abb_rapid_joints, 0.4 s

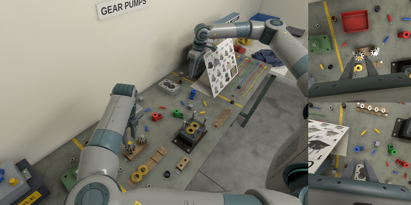R joints 105 45 -107 89 -79 85 40, 662 -322 171, 0 0 -100, -3 100 0, 34. L joints 93 43 -93 100 92 -89 56, 620 246 132, 0 0 -100, 0 -100 0, 38. Torso joints 715. Base. Camera 271 525 777, 45 -56 -69, -76 -65 4
T_ROB_R: MoveAbsJ [105.4,45.2,-106.5,88.9,-79.1,84.6,40.1], vmax, fine, tool0;
T_ROB_R: g_MoveTo 33.6;
T_ROB_L: MoveAbsJ [93.2,43.4,-92.7,100.3,92.2,-89.0,56.5], vmax, fine, tool0;
T_ROB_L: g_MoveTo 37.5;
Set_torso [714.9];
Set_base [0.0,0.0,0.0];

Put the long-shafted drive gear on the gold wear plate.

T_ROB_L: MoveAbsJ [90.6,43.6,-93.3,100.3,89.9,-86.9,56.4], vmax, fine, tool0;
